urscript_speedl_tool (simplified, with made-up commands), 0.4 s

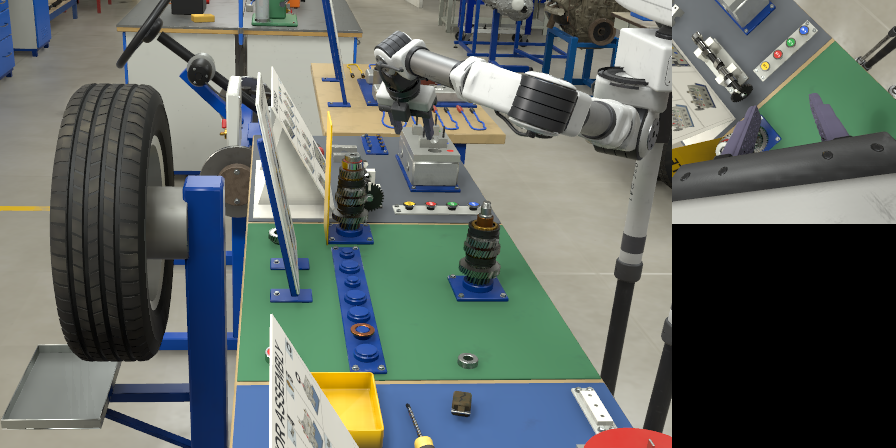R 182 495 1720, 26 82 52, 90 0 -44, 59. Base. Camera 748, 1 38 92, 100 -4 0

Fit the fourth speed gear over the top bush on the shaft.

speedl(in_tool([0.000, 0.000, 0.000, 0.00, 0.00, 0.00]), a=5)
rq_move(117)
set_base([0.065, -0.153, -0.001])
